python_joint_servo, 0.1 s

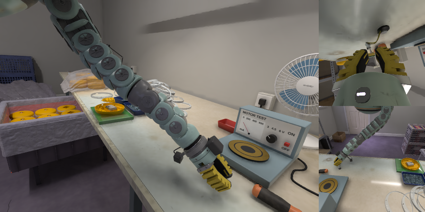R joints 53 10 21 4 27 -4 23, 168 -511 45, -17 -75 -64, 95 -30 9, 18. Torso joints 637. Camera -183 -376 335, 94 13 -31, 16 -98 8
arm.servo_j([0.917, 0.175, 0.370, 0.077, 0.471, -0.077, 0.403])
arm.gripper.move(0.018)
torso.move(0.637)

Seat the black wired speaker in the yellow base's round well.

arm.servo_j([0.983, 0.185, 0.345, 0.079, 0.461, -0.073, 0.348])
arm.gripper.move(0.016)
